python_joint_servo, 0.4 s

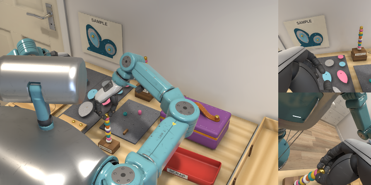R joints 100 7 -80 77 121 -85 -67, 428 59 173, 0 0 -100, -74 67 0, 7, tips 15 36 123, 23 58 125, 6 57 124. L joints 49 60 -12 127 62 -86 72, 512 281 220, 18 -47 -87, -94 -35 0, 10, tips 18 -29 106, 18 -65 108, 6 -44 74. Torso joints 227. Base. Camera -341 -551 1026, 68 41 -61, 52 -85 0
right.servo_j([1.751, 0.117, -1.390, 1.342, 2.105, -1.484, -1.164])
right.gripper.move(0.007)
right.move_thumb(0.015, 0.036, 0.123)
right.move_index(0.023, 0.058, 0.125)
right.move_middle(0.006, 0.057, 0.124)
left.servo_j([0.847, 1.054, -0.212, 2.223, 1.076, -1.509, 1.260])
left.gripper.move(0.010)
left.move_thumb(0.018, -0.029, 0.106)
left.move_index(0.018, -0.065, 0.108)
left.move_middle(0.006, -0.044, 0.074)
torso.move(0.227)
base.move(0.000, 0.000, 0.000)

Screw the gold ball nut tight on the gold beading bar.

right.servo_j([1.774, 0.229, -1.430, 1.524, 2.041, -1.267, -0.848])
right.gripper.move(0.000)
right.move_thumb(0.016, 0.053, 0.117)
right.move_index(0.022, 0.048, 0.122)
right.move_middle(0.006, 0.049, 0.121)
left.servo_j([0.849, 1.054, -0.212, 2.223, 1.077, -1.511, 1.261])
left.move_thumb(0.018, -0.029, 0.107)
left.move_index(0.018, -0.065, 0.107)
